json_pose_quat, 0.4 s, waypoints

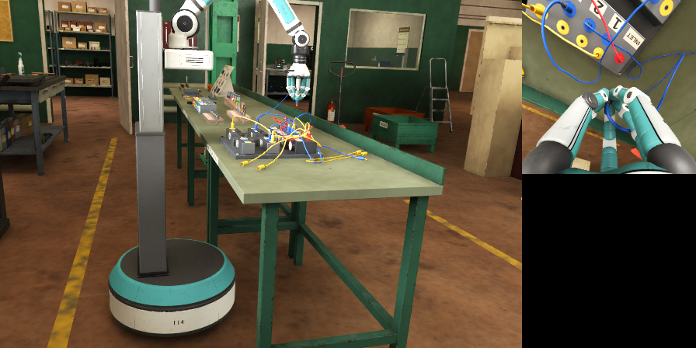R 558 -84 1070, 1 0 -100, 33 94 0, 7, tips 0 -12 150, 12 -4 147, 6 9 149, -6 10 149, -13 -5 147. Base. Camera -137 -2013 1259, 26 93 -26, 97 -26 4
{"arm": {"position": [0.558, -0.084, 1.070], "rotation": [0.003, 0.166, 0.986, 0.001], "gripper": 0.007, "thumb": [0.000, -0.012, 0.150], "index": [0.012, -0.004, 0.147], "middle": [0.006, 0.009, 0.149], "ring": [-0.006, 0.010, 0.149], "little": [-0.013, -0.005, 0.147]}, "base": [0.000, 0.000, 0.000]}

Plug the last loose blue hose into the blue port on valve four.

{"arm": {"position": [0.521, -0.195, 1.070], "rotation": [-0.002, 0.154, 0.988, -0.001], "gripper": 0.000, "thumb": [0.000, -0.023, 0.148], "index": [0.006, -0.003, 0.144], "middle": [-0.003, -0.003, 0.140], "ring": [0.004, -0.005, 0.139], "little": [-0.008, -0.005, 0.145]}}
